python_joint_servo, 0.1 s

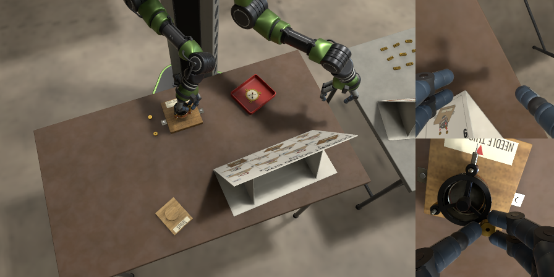R joints -57 18 68 -40 -88 -86, 409 155 103, 0 0 -100, -82 57 0, 6, tips 0 -12 145, 12 12 147, -12 11 147. L joints 68 8 90 -17 -61 -154, 245 692 145, 0 0 -100, -1 100 0, 64, tips 0 41 145, 12 -40 147, -12 -41 147. Torso joints 828. Base. Camera 1036 419 1341, -38 -12 -92, -27 96 -1
right.servo_j([-0.995, 0.322, 1.185, -0.699, -1.541, -1.503])
right.gripper.move(0.006)
right.move_thumb(0.000, -0.012, 0.145)
right.move_index(0.012, 0.012, 0.147)
right.move_middle(-0.012, 0.011, 0.147)
left.servo_j([1.180, 0.132, 1.569, -0.289, -1.062, -2.684])
left.gripper.move(0.064)
left.move_thumb(0.000, 0.041, 0.145)
left.move_index(0.012, -0.040, 0.147)
left.move_middle(-0.012, -0.041, 0.147)
torso.move(0.828)
base.move(0.000, 0.000, 0.000)

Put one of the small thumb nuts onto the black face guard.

right.gripper.move(0.000)
right.move_thumb(0.000, -0.005, 0.143)
right.move_index(0.012, 0.006, 0.145)
right.move_middle(-0.012, 0.005, 0.145)
left.move_middle(-0.012, -0.040, 0.147)
